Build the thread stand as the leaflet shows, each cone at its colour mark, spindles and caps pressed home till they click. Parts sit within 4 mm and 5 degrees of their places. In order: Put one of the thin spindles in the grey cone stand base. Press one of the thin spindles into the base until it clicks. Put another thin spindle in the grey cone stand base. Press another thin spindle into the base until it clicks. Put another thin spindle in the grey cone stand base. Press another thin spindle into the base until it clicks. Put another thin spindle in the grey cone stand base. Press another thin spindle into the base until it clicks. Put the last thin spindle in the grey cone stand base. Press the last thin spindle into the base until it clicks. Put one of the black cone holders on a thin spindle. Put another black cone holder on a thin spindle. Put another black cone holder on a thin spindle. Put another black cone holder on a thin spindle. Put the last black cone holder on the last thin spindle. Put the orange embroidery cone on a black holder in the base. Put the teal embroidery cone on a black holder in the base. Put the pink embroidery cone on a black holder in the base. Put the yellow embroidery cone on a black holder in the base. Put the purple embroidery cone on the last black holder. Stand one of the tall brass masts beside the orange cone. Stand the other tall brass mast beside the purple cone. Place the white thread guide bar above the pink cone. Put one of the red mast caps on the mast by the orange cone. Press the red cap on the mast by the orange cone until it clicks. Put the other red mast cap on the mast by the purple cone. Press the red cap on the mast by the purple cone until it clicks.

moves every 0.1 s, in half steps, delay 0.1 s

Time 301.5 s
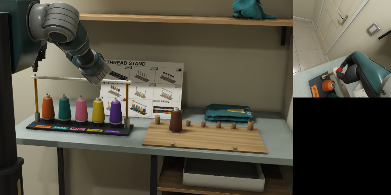C515 R374583678499600500450499586005t515533624i515561625m506545563r490543556l478542551e450571620

R498508500
R498508500502500501500
R498508500
R498508499
R498506499
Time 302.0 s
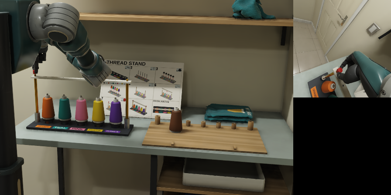C515 R374585679498600502450497586005t515533624i515561625m506545563r490543556l478542551e451572619

R498506499500500502500
R500506498
R499508496
R498508499
R498508499
